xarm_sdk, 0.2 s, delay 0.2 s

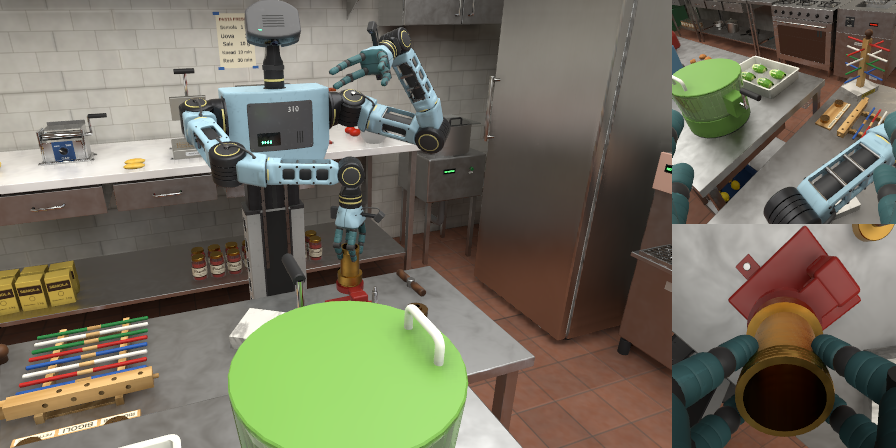R 450 95 177, -1 0 -100, 76 -66 0, 29, tips 19 -22 130, 19 24 131, -19 25 131, -19 -24 131. L 407 135 620, 62 -72 -30, -78 -62 -10, 112, tips 19 66 131, 19 -66 131, -19 -66 131, -19 66 131. Base. Camera 1517 -309 733, -87 30 -38, 33 94 -1
right.set_servo_cartesian([449.6, 95.1, 177.0, -179.9, 0.3, 49.0])
right.set_gripper_position(224)
right.move_thumb(19.0, -22.1, 130.2)
right.move_index(18.6, 23.5, 130.8)
right.move_middle(-18.6, 24.8, 130.6)
right.move_ring(-18.6, -24.0, 130.8)
left.set_servo_cartesian([407.3, 135.0, 620.4, -161.2, -71.2, -69.3])
left.set_gripper_position(850)
left.move_thumb(18.6, 66.1, 131.0)
left.move_index(18.6, -66.2, 131.0)
left.move_middle(-18.6, -66.2, 131.0)
left.move_ring(-18.6, 66.2, 131.0)
base.move(0.0, 0.0, 0.0)

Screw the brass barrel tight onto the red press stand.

right.set_servo_cartesian([449.1, 95.1, 177.0, -180.3, 0.2, -15.4])
right.set_gripper_position(108)
right.move_thumb(19.0, 0.9, 120.2)
right.move_index(18.6, -13.5, 110.8)
right.move_middle(-18.6, -13.2, 111.6)
right.move_ring(-18.6, 13.1, 111.8)
left.set_servo_cartesian([407.0, 134.8, 620.5, -161.2, -71.3, -69.2])
base.move(0.0, -0.3, 0.0)
